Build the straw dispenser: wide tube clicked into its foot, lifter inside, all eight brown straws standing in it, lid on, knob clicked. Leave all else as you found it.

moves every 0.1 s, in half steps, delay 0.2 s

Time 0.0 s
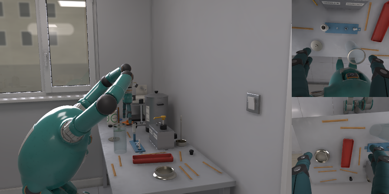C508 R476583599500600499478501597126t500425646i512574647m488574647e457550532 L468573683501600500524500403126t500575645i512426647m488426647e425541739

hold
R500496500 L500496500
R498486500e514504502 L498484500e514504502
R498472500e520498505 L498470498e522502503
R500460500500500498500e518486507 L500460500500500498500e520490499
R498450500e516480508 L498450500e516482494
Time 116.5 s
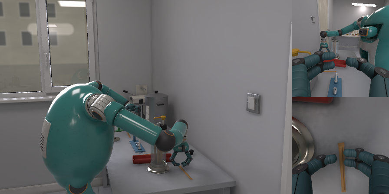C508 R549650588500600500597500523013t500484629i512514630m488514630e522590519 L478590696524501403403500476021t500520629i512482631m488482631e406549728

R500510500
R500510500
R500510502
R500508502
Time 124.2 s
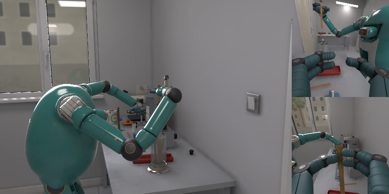C508 R519541585476500597597500524005t500488629i512511630m488511630e486594503 L484590674498501400400500502021t500520629i512482631m488482631e423549723

R500566498 L512482514504480484500
R500576498 L513480518507474480500
R500572500 L513478520507470480500
R500554500 L513478520507470480500
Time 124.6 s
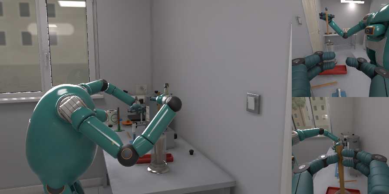C508 R519555585476500597597500524005t500488629i512511630m488511630e480602503 L487586678514504401402511487021t500520629i512482631m488482631e416546725

R500536500 L515478520507470478500
R500516500 L515480520509470478500
L515482522509468480500
L513484524511468482500
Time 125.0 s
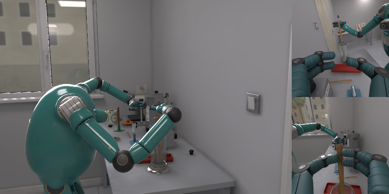C508 R519563585476500597597500524005t500488629i512511630m488511630e477606503 L490582682534505406409526469021t500520629i512482631m488482631e408543727

L511490528514470484500
L511494530516470486500
R500500500 L511498532518468489500
L509498532518468491500
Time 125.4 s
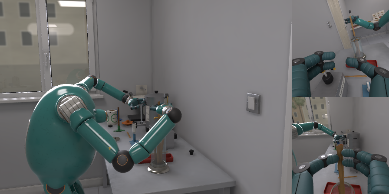C508 R518563585476500597597500524005t500488629i512511630m488511630e477606503 L494579688558508419424542450021t500520629i512482631m488482631e396538727

L509498532518470491500
L509500532518470493500
L509504534520470493500
L505510536522470497500
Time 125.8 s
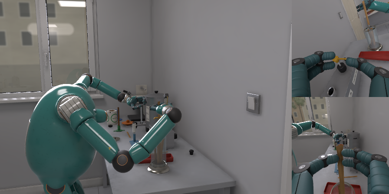C508 R518563585476500597597500524005t500488629i512511630m488511630e477606503 L497579696576513436440555441021t500520629i512482631m488482631e388535727

L503514538524472501500
L499516540526472505500
L499518540526472509500
L499518542526474509500
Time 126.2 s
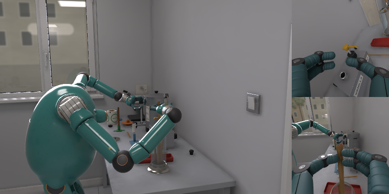C508 R518563585476500597597500524005t500488629i512511630m488511630e477606503 L498581704586521454452564440021t500520629i512482631m488482631e383533726

L499520542526474509500
L495526540526476513500
L489532538525480519500
L485534538523482523500
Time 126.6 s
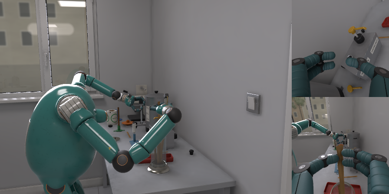C508 R518563585476500597597500524005t500488629i512511630m488511630e477606503 L497586713591534477459572444021t500520629i512482631m488482631e379531724

L483538537523484525500
L483540537523486527500
L483542537523486527500
L481542533519488529500
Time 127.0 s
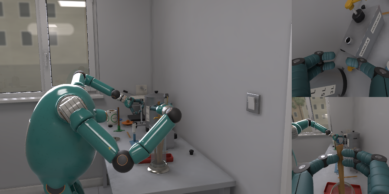C508 R518563585476500597597500524005t500488629i512511630m488511630e477606503 L494594722585552496453574452021t500520629i512482631m488482631e377530724

L479542531517492531500
L475546529515496534500
L473548527511500536500
L473548523509502536500
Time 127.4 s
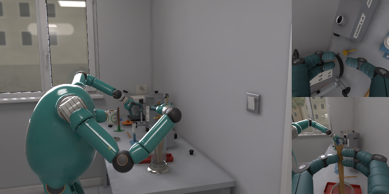C508 R518563585476500597597500524005t500488629i512511630m488511630e477606503 L489604730572569511440569458021t500520629i512482631m488482631e380531725

L473548521507502536500e532504503
L471550521505504538500
L471550519503506536500
L467562517499510536500
